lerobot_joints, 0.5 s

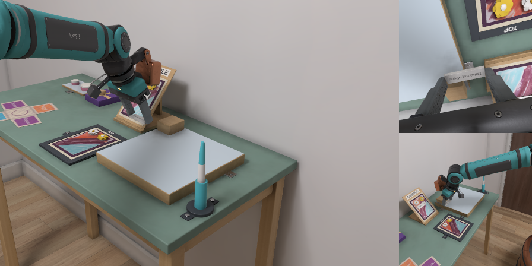R joints -31 15 91 -11 54 29, 776 393 58, 38 4 -93, -12 99 0, 65. Camera 200 -511 514, 60 68 -43, 76 -65 4
{"j1.pos": -31.3, "j2.pos": 14.7, "j3.pos": 90.9, "j4.pos": -11.5, "j5.pos": 54.3, "j6.pos": 29.5, "grip.pos": 59}

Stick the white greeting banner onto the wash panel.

{"j1.pos": -40.5, "j2.pos": 12.4, "j3.pos": 97.2, "j4.pos": -15.4, "j5.pos": 52.6, "j6.pos": 41.1, "grip.pos": 57}
